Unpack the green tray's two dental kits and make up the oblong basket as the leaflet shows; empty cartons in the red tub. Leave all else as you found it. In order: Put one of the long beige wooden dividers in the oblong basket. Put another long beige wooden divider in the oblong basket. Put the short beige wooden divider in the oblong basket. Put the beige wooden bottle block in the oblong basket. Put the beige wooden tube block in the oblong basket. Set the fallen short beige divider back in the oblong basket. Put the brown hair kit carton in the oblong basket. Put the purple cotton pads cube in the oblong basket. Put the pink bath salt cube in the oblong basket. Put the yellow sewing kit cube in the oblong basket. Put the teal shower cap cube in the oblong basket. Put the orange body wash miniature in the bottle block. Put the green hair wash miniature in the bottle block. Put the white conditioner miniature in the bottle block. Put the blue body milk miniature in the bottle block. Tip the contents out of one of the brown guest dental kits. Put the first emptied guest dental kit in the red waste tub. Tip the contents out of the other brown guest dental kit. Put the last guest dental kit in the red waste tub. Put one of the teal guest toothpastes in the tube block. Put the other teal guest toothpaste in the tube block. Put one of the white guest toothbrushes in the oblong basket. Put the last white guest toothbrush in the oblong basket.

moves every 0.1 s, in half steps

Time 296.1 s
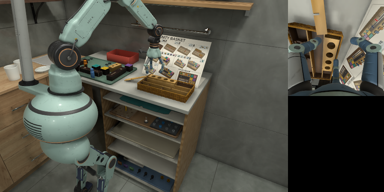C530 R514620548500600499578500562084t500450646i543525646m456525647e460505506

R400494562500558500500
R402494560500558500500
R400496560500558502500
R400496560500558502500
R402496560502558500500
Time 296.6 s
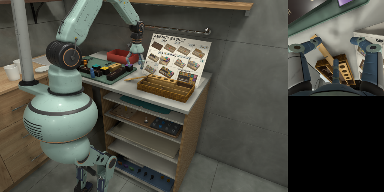C530 R486619564500600499599500512084t500450646i543525646m456525647e447501512

R400494562502558500500
R402494560502556500500
R404496559500556500500
R409496557500554502500
R418496551502548502500
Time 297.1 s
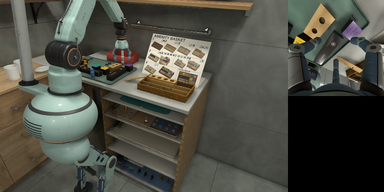C530 R460617580500600499592500461084t500450646i543525646m456525647e436500518

R427498546502544500500
R444498534502532500500
R462498523502522502500
R482498512500512502500
R495500503
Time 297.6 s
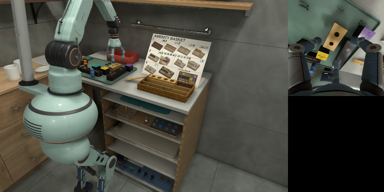C530 R449617587500600500581500441084t500450646i543525646m456525647e431501521

hold
hold
hold
R500518500
R500536500
R500548500500498500500
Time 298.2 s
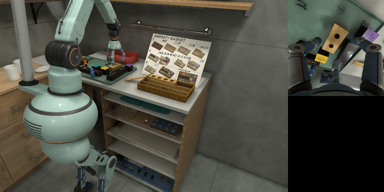C530 R449622587500600500581500442084t500450646i543525646m456525647e431503523

R500550498
R500542498
R500530500
R500518500
hold
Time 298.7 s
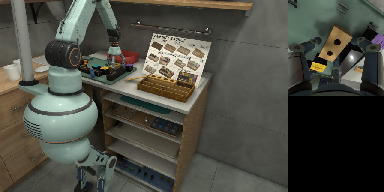C530 R449631587499600500582500442084t500450646i543525646m456525647e433508527

hold
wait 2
Rt500512500i490494500m510494500
hold
Rt500512500i490494500m510494500
Rt500501500i499499500m502499500
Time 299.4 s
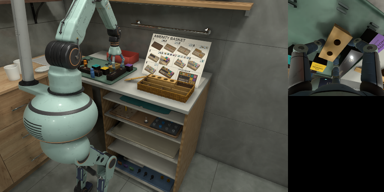C530 R449631587500600500582500442065t500460647i535521647m465521647e433508527

Rt500503499i496497499m504497499
Rt500507498i492494498m507495498
Rt500508498m508494498
Rt500510498i492493498m508494498
Rt500511498i495493499m505494499
hold
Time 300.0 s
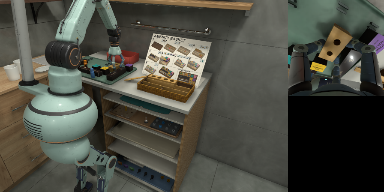C530 R449631587500600500582500442057t500461646i530519646m470519646e433508527

Rt500510498i497493499m502493499
R502490498
R505472495500502500500
R516452484500506500500
R531436470500512500500i498492499m502493499
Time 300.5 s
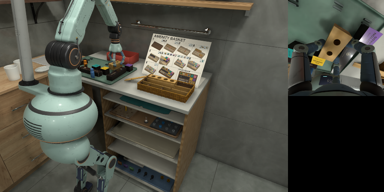C530 R451623585500600500580500440057t500461647i530519646m470519646e432504524

R549442453500522500500
R571466432500530500500
R585488419500534500500m501493499
R587496416498536500500
R585498418498536500500
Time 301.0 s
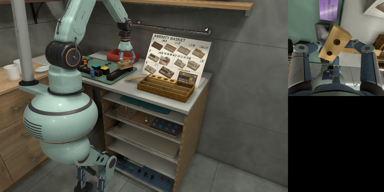C530 R472617565499600500559501419057t500460647i530519646m470519646e438496511

R587500416498536500500
R587500416498536500500
R585500418498536498500
R585500416498536498500
R585500418498536500500
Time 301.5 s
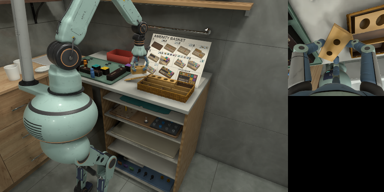C530 R495617542499600500528500404057t500460647i530519646m470518646e446495502

R589500416498536500500
R587500416498536500500
R587500416498536498500
R587500416498536498500
R585500418498536500500
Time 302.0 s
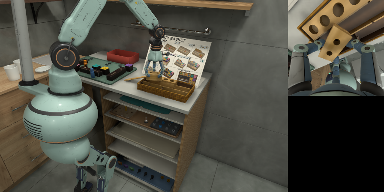C530 R519617519499600500493500400057t500460647i530519646m470518646e458497494

R587502416498536500500
R585504418498536498500
R580504423498534498500
R575502428498530498500
R568502437500526498500
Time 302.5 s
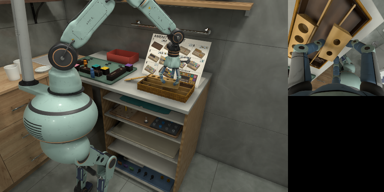C530 R541618498499600500462499407057t500460647i530519646m470518646e471504486

R557502446500524500500
R540502459498518500500
R524502477498510498500
R509500491
hold
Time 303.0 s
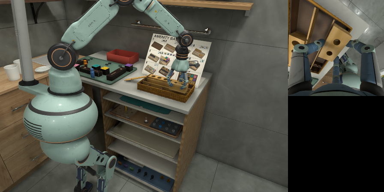C530 R549618490499600500452499412057t500460647i530519646m470518646e477509482

hold
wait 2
R500502500
R500506500
R500510500i499492498m500493499
R500510500
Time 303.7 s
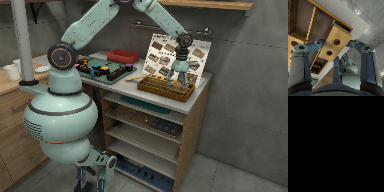C530 R549619490499600500452499412057t500460647i530518646m470518646e477509482

R500510500
R500510500
R500512500
R500510500
R498510502
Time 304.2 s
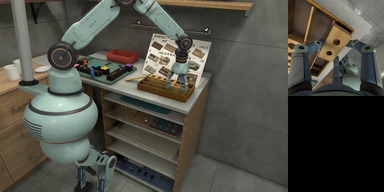C530 R549623490499600500452499412057t500460647i530518646m470518646e479511482

R496508501
R496508501
R498510502
R498510500
R500510500
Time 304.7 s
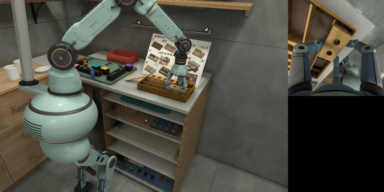C530 R548625490499600500452499412057t500460647i530518646m470518646e479511483

R500506500
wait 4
R500500500t500507499i499496500m500496500
Rt500501500i500499500m500499500
Rt500498500i502501500m498501500
Rt500496500i504502500m497502500
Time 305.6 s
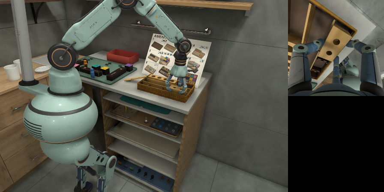C530 R548626490499600500452499412061t500458647i531519646m469519646e480512483

Rt500493500i509504500m491505500
Rt500495499i508504500m491504500
Rt500498499m494503500
Rt500501500i503501501m497501500
hold
hold
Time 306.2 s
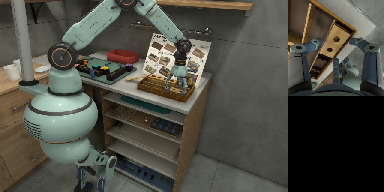C530 R548626490499600500452499412076t500454647i540523647m460523646e480512483

R495486503t500509500i492495500m508495500
R487470508500498500500t500512500i490494500m510494500
R462468527500492500500t500511500i490494500m510494500
R434472547500486500500t500504499i495497499m505497499
R412476564500480500500t500503500i497498500m503498500
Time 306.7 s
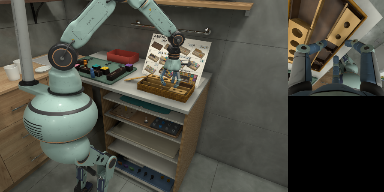C530 R538619498500600500459500409052t500465646i529517646m470517646e472505485

R403480571500476500500t500504499i496498499m503498499
R398482574500476500500t500499500i499500500m499500500
R396484572500478502500t500500501m500500501
R396484572502478502500t500499501
R396482576502476502500t500501500
